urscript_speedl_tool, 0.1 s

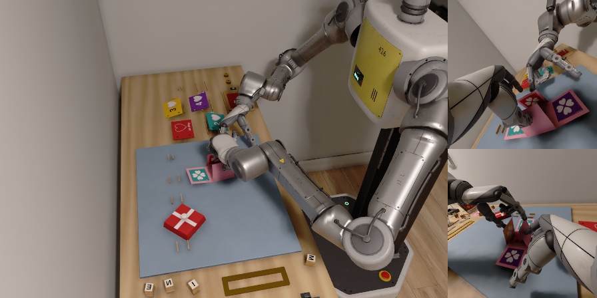R 45 884 959, 22 70 -68, -95 0 -32, 73, tips 9 -10 133, 16 112 134, 7 47 80, -11 43 71. L -10 858 894, -21 90 39, 42 44 -80, 39, tips 12 -12 134, 16 -89 135, 7 -47 80, -11 -44 72. Base. Camera 942, 0 68 73, 100 0 0

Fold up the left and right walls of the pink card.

speedl(in_tool([0.000, 0.000, 0.000, 0.00, 0.00, 0.00]), a=5) # right
rq_move(75) # right
set_thumb([0.000, 0.000, 0.000]) # right
set_index([0.000, 0.000, 0.000]) # right
set_middle([0.000, 0.000, 0.000]) # right
set_ring([0.000, 0.000, 0.000]) # right
speedl(in_tool([0.001, -0.006, 0.030, -0.66, -0.02, 0.01]), a=5) # left
rq_move(160) # left
set_thumb([0.000, 0.000, 0.000]) # left
set_index([0.000, 0.000, 0.000]) # left
set_middle([0.000, 0.000, 0.000]) # left
set_ring([0.000, 0.000, 0.000]) # left
set_base([0.000, 0.000, 0.00])
